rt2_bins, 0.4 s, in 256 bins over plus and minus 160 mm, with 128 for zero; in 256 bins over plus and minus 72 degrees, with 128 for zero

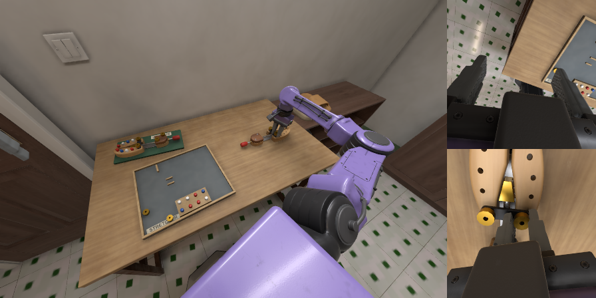R 392 -643 56, 0 0 -100, -100 -6 0, 22. L 600 240 317, 0 0 -100, 0 -100 0, 94. Base. Head -39 49. Camera 111 -49 598, 51 -41 -75, -63 -78 0

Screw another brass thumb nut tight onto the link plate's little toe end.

0 128 128 128 128 128 82 254 128 128 128 128 128 128 0 128 128 128 128 128
